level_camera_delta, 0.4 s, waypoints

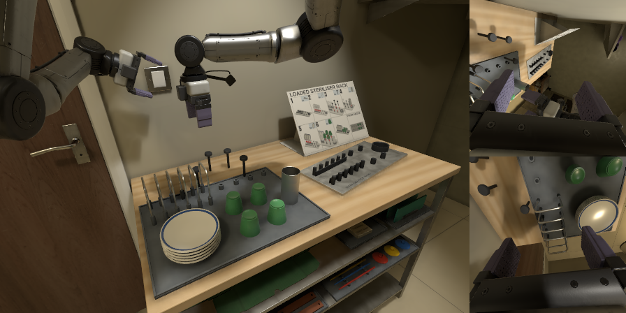R -114 184 632, 0 100 0, 42 0 -91, 94. L -267 85 754, 77 45 46, 44 -89 12, 94. Base. Camera 474, -3 45 89, 100 6 0

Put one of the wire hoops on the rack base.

R501500499 L501500499500500501500 B497504516
